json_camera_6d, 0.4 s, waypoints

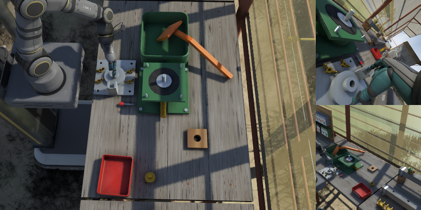R -192 -160 1292, -10 52 85, 23 84 -49, 53, tips 13 -6 104, 13 83 105, 5 37 63. Base. Camera 1224, 0 -39 -92
{"arm": {"position": [-0.192, -0.160, 1.292], "rotation": [0.969, -0.146, 0.201, 0.229, 0.842, -0.489], "gripper": 0.053, "thumb": [0.013, -0.006, 0.104], "index": [0.013, 0.083, 0.105], "middle": [0.005, 0.037, 0.063]}, "base": [0.000, 0.000, 0.000]}

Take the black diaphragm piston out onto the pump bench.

{"arm": {"position": [-0.143, -0.152, 1.271], "rotation": [0.981, -0.116, 0.153, 0.176, 0.863, -0.473], "gripper": 0.024, "thumb": [0.013, 0.016, 0.105], "index": [0.013, 0.065, 0.105], "middle": [0.005, 0.036, 0.062]}, "base": [0.000, 0.000, 0.000]}
